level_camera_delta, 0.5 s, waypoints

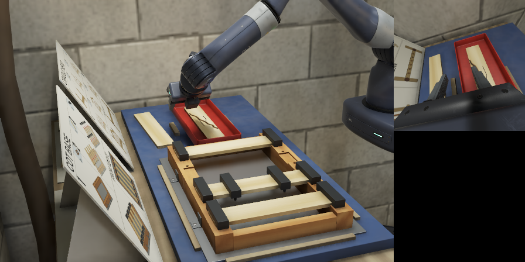R -58 520 1417, -22 65 73, 95 -1 30, 59. Base. Camera 617, -1 39 92, 100 4 0

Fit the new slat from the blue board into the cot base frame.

R422518480502494501500 B500500500
